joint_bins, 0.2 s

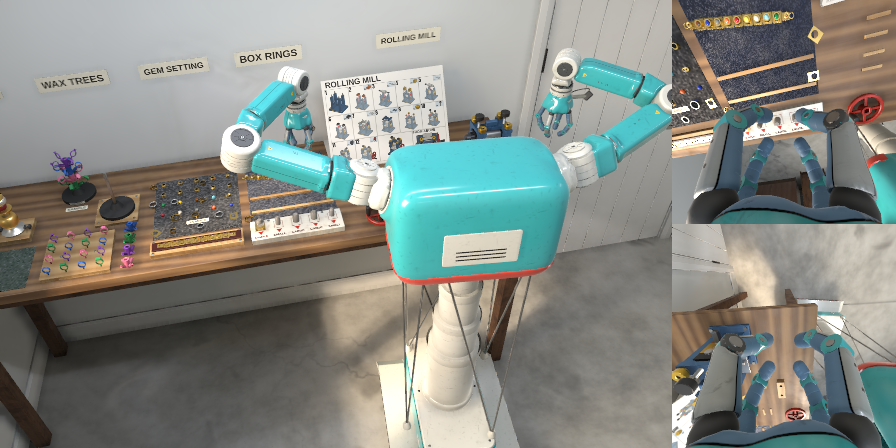R joints 76 89 -47 128 -66 100 103, 328 -322 221, -1 1 -100, -74 67 1, 35, tips 0 -25 123, 24 0 123, 0 24 123, -24 0 123. L joints 84 104 -65 118 -68 96 -17, 347 432 227, 1 1 -100, 63 -78 0, 38, tips 0 25 123, 25 0 123, 0 -26 123, -26 0 123. Torso joints 419. Base. Camera -1158 377 1252, 74 -2 -67, -7 -100 -5

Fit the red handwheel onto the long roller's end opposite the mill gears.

128 127 128 128 128 128 128 71 128 128 128 128 128 128 128 128 128 128 128 128 128 128 128 127 128 128 128 76 128 128 128 128 128 128 128 128 128 128 128 128 128 136 125 151
